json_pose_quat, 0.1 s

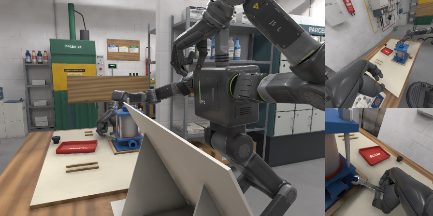R 509 -223 21, -7 26 -96, 96 27 0, 10, tips 18 29 106, 18 65 108, 6 44 74, -10 40 66, -21 39 60. L 360 331 343, -22 -31 -93, -82 58 0, 14, tips 15 -32 125, 24 -62 125, 6 -61 125, -10 -40 66, -21 -39 59. Base. Camera 660 886 343, -36 -92 -16, -93 37 1
{"right": {"position": [0.509, -0.223, 0.021], "rotation": [0.106, -0.599, -0.789, -0.082], "gripper": 0.010, "thumb": [0.018, 0.029, 0.106], "index": [0.018, 0.065, 0.108], "middle": [0.006, 0.044, 0.074], "ring": [-0.010, 0.040, 0.066], "little": [-0.021, 0.039, 0.060]}, "left": {"position": [0.360, 0.331, 0.343], "rotation": [0.170, 0.452, -0.871, 0.088], "gripper": 0.014, "thumb": [0.015, -0.032, 0.125], "index": [0.024, -0.062, 0.125], "middle": [0.006, -0.061, 0.125], "ring": [-0.010, -0.040, 0.066], "little": [-0.021, -0.039, 0.059]}, "base": [0.000, 0.000, 0.000]}

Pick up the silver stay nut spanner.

{"right": {"position": [0.506, -0.218, 0.035], "rotation": [0.065, -0.590, -0.802, -0.069], "index": [0.017, 0.065, 0.107], "middle": [0.006, 0.043, 0.074], "ring": [-0.010, 0.040, 0.065]}, "left": {"gripper": 0.015, "middle": [0.006, -0.062, 0.125]}}
